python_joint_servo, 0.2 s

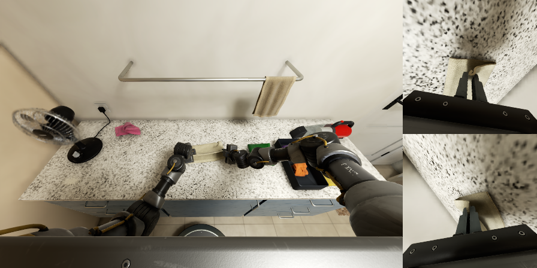R joints 63 26 -123 82 7 -36 30, 607 -147 299, 68 28 -68, -73 9 -68, 3. L joints 16 -5 -25 80 9 -71 -63, 575 67 301, 43 -11 -90, 90 19 40, 11. Torso joints 937. Base. Head 0 50. Camera 127 0 1042, 64 0 -77, 0 -100 0
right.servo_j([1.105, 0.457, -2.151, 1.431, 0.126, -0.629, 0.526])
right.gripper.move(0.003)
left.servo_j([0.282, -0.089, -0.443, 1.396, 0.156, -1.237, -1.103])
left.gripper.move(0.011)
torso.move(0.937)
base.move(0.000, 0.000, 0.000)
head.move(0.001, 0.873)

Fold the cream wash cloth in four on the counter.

right.servo_j([1.093, 0.453, -2.161, 1.438, 0.160, -0.662, 0.505])
right.gripper.move(0.000)
left.servo_j([0.275, -0.086, -0.451, 1.402, 0.161, -1.236, -1.100])
left.gripper.move(0.007)
head.move(0.003, 0.873)
